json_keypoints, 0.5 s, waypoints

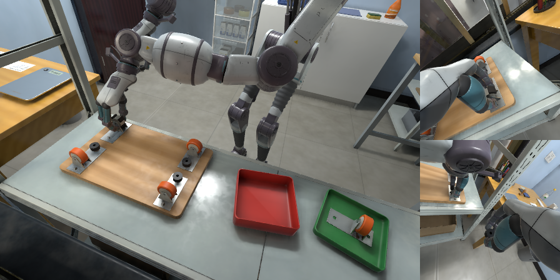R 553 -326 845, 0 1 -100, 94 -34 0, 18, tips 21 39 153, 34 78 154, 8 76 154. L 771 -186 763, 1 0 -100, -95 -32 -1, 26, tips 22 -35 153, 34 -81 155, 9 -81 155. Base. Camera 1033 414 1253, -58 -43 -69, -65 76 7
{"right": {"points": [553.1, -326.6, 965.0, 535.3, -319.5, 845.0, 571.1, -332.2, 845.0], "thumb": [21.4, 38.8, 152.8], "index": [33.7, 78.2, 153.9], "middle": [8.4, 76.2, 153.9]}, "left": {"points": [770.6, -185.6, 882.6, 749.7, -193.3, 762.4, 793.0, -178.5, 762.7], "thumb": [21.8, -34.7, 153.2], "index": [33.6, -80.8, 154.8], "middle": [9.0, -80.7, 154.8]}, "base": [0.0, 0.0, 0.000]}

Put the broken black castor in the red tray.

{"right": {"points": [553.2, -326.5, 965.1, 542.6, -321.9, 845.2, 564.0, -329.5, 845.1], "thumb": [22.4, 54.6, 148.0], "index": [32.6, 70.9, 152.1], "middle": [8.4, 68.6, 150.9]}, "left": {"points": [770.6, -185.5, 899.8, 758.0, -190.6, 779.8, 784.9, -181.4, 779.9], "thumb": [26.9, -77.6, 134.6], "index": [30.0, -57.2, 146.1], "middle": [7.9, -57.0, 144.1]}, "base": [0.2, 0.0, 0.000]}
